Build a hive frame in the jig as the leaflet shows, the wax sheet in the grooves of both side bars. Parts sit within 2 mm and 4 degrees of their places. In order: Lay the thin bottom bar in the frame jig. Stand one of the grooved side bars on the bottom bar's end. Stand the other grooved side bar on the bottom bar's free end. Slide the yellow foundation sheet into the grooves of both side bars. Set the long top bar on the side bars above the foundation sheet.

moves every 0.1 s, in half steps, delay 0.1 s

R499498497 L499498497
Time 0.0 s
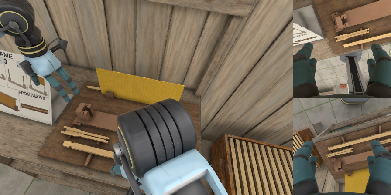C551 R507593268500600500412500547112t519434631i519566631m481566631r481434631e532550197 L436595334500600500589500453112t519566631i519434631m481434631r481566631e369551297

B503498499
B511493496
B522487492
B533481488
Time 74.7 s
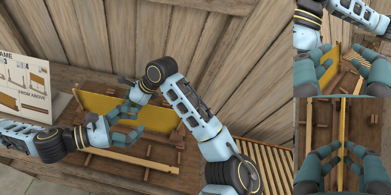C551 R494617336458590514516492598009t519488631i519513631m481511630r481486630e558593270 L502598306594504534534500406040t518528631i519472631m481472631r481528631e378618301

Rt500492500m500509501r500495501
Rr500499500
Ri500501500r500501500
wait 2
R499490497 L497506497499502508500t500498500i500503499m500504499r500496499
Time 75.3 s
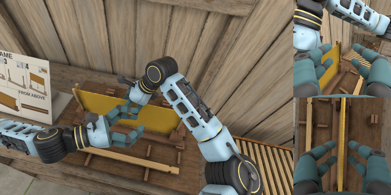C551 R494617336458590514516492598024t519480631i519520631m481520631r481480631e558593270 L502598306594504534534500406040t518528631i519472631m481472631r481528631e378618301

R501478496 L493512495498504516500t500492499i500514497m500514497r500486497
R507458494 L488526493497510531500t500497500i500505499m500505499r500495499
R517442489 L484536492496514545500t500490498i500516496m500516496r500484496
R536428483 L480546491496516556500t500501501i500496502m500495502r500505502
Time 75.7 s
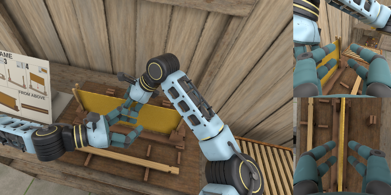C551 R495611336458590514516492598024t519480631i519520631m481520631r481480631e558591270 L500602305594517530530503405026t518522630i519480629m481481629r481519629e376610304

R558420477 L478548490496518563500t500502501i500495502e491380524
R578416469 L476550489497518567500m500491502e508388520
R593416462503500499500 L477552487494520568500e519398518
R602426454507500498500 L477554487493520570500
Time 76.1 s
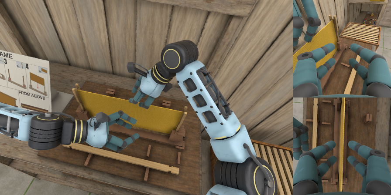C551 R506598332458590514516492598024t519480631i519520631m481520631r481480631e563586266 L497611304585549521519510402031t518524631i519476631m481476631r481524631e376593307

R609440446514502497500 L478554485494520568500
R614456440521502495500 L480552486494520568500
R619468433526504493500e568500397 L480554486494520568500
R620476429529504491500 L480554486494520568500
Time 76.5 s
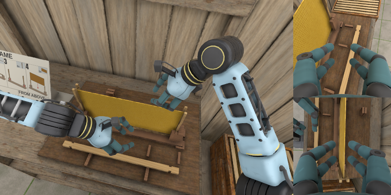C551 R522591325460589522517483597024t519480631i519520631m481520631r481480631e570585258 L493619302566574512506511401032t518524631i519476631m481475631r481525631e381585309

R621480427531504492500 L478554485494520568500
R615482430529504491500 L478554485496520569500
R607484435528504493500 L479556488496520569500
R588486447522502493500 L481558489495518564500
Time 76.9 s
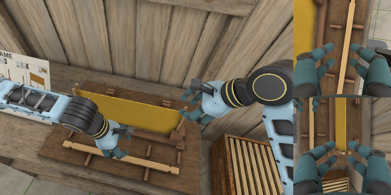C551 R543587313464584540519465592024t519480631i519520631m481520631r481480631e581586232 L489630300530595503489507401032t518524631i519476631m481475631r481525631e397580311

R563488461517502495500 L482560491496516558500
R536492477 L485564494497512544500
L489566500500508530500
R502498494501500498500 L492558504
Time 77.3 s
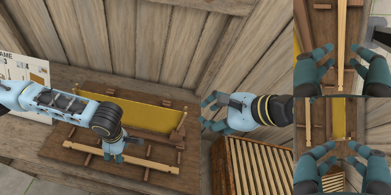C551 R552586308466582546519458589024t519480631i519520631m481520631r481480631e583586223 L487641299503600499480500402032t518524631i519476631m481475631r481525631e409581310

L496544505e518512498
L497526501
L498512499500500500500
hold
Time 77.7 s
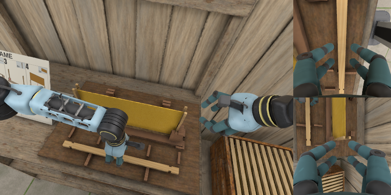C551 R552586308467582546519458589024t519480631i519520631m481520631r481480631e583586222 L486646300500600500479500402032t518524631i519476631m481475631r481525631e411582310

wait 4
R496498499 L496500500
R494498500
hold
hold
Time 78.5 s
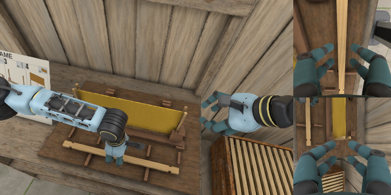C551 R552586308467582546519458589024t519480631i519520631m481520631r481480631e583586223 L486647300500600500479500402032t518524631i519476631m481475631r481525631e411583310

hold
hold
L497514497
L499530497
L497548497
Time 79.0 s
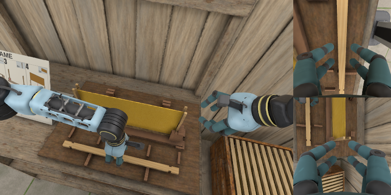C551 R552586308467582546519458589024t519480631i519520631m481520631r481480631e583586223 L486648300500600500479500402032t518524631i519476631m481475631r481525631e411583310

L498554499
L498548499
L496536499
L496520499
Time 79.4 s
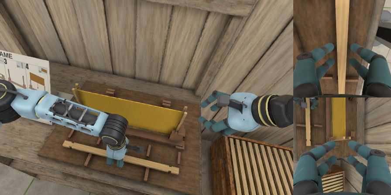C551 R552586308467582546519458589024t519480631i519520631m481520631r481480631e583586223 L486655300500600499479499402032t518524631i519476631m481475631r481525631e411587310

hold
hold
L499500497
hold
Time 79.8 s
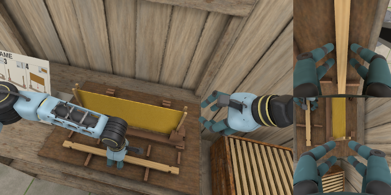C551 R552586308467582546519458589024t519480631i519520631m481520631r481480631e583586223 L486658300500600500479500402032t518524631i519476631m481475631r481525631e411588310

hold
Lt500495500i500505500m500504500r500494500
hold
Lt500495500i500505500m500504500r500494500
Lt500495500i500505500m500504500r500494500
Lt500495500i500505500m500504500r500494500
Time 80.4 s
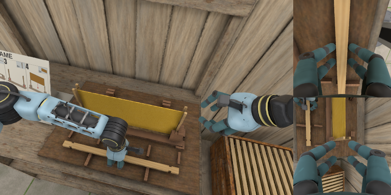C551 R552586308467582546519458589024t519480631i519520631m481520631r481480631e583586223 L486658300500600500479500402023t518519631i519480631m481479631r481519631e411588310

Lt500495500i500505500m500504500r500494500
Lt501500500i500500499m500504501r500499500
Lt500493497i500513495m500511496r500488495
Lt500485493i500525489m500523490r500476488
Lt500478489i500533483m500531483r500467481
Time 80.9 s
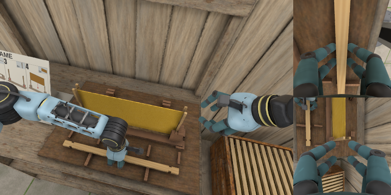C551 R552586308467582546519458589024t519480631i519520631m481520631r481480631e583586223 L486658300500600500479500402019t519517631i519482631m481482632r481516632e411588310

L498494499m500530484
L498486499t500480491i500531483r500469483
L497470503t500481491
L499450508
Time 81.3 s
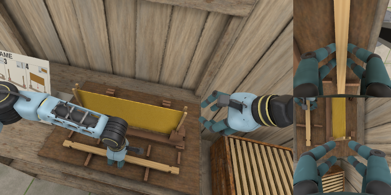C551 R552586308467582546519458589024t519480631i519520631m481520631r481480631e583586223 L486657300500600500479500402015t519515630i519483631m481483631r481515631e411587310

L500426517e496462499
L503404531
L506386541
L506376547
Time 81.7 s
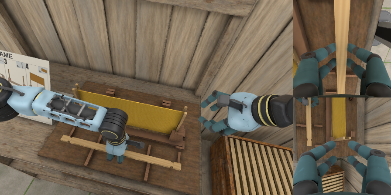C551 R552586308467582546519458589024t519480631i519520631m481520631r481480631e583586223 L486647302500600500479500402015t519515630i519483631m481483631r481515631e411583310

L507372550
L508370552
L510372555
L509374557e528448481
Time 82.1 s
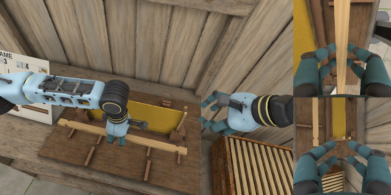C551 R552586308467582546519458589024t519480631i519520631m481520631r481480631e583586223 L488627311500600499479499402015t519515630i519483631m481483631r481515631e411575309

L511382564e541448477
L514396573
L514422578
L515452580
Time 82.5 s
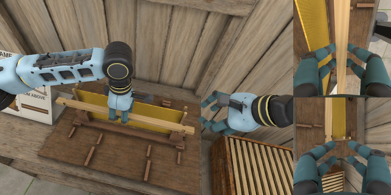C551 R552586308467582546519458589024t519480631i519520631m481520631r481480631e583586223 L491606323500600499479499402015t519515630i519483631m481483631r481515631e419566304

L512476573
L508492558
L505500538
R497498497 L501502520
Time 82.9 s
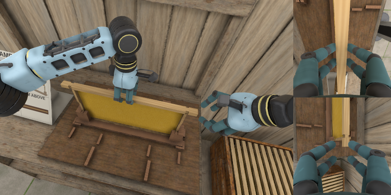C551 R552586308467582546519458589024t519480631i519520631m481520631r481480631e583586223 L493602333500600498479498402015t519515630i519483631m481483631r481515631e425566302

hold
hold
Lm500530483
hold
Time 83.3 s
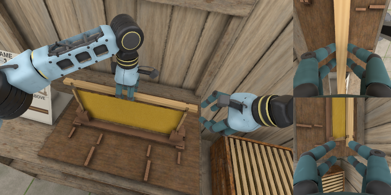C551 R552586308467582546519458589024t519480631i519520631m481520631r481480631e583586223 L493602336500600500479500402015t519515630i519483631m481483631r481515631e428566301

hold
hold
L495500496
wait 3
L497502497
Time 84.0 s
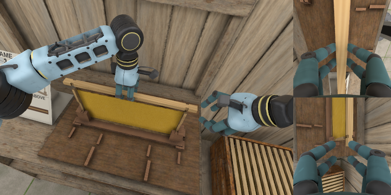C551 R552586308467582546519458589024t519480631i519520631m481520631r481480631e583586223 L493602336500600500479500402015t519515630i519483631m481483631r481515631e427566301

L498504495503498499500
L496506494504498500500
L496506494
L495508496
